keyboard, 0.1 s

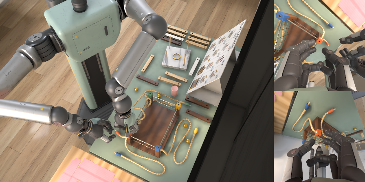R -194 1258 554, 54 82 18, -31 0 95, 23, tips 0 -21 145, 23 24 147, 0 19 146, -23 -21 97. L -120 1246 569, -1 100 0, -100 -1 -7, 15, tips 0 16 145, 23 -20 147, 0 -16 147, -23 22 98. Base. Camera 1442, -5 85 52, 100 6 0

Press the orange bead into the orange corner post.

R> w1 L> w1 x1
